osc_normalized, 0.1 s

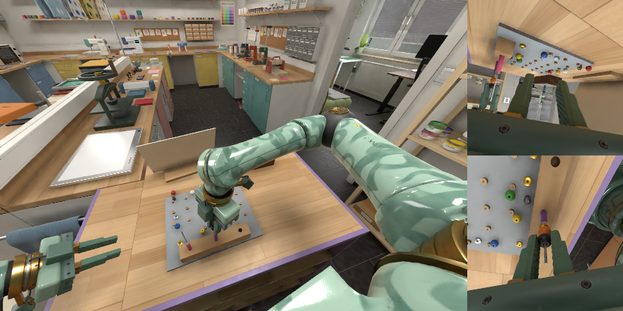R 338 -72 126, -5 17 -98, -94 -33 -1, 16. L 405 182 111, 21 -79 -57, 97 25 0, 30. Base. Head -25 41. Camera 136 -36 552, 69 -32 -65, -43 -90 0

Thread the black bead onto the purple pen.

[0.000, 0.000, 0.000, 0.000, 0.000, 0.000, 1.00, 0.000, 0.000, 0.000, 0.000, 0.000, 0.000, 0.45, 0.000, 0.000, 0.000, 0.000, 0.000]
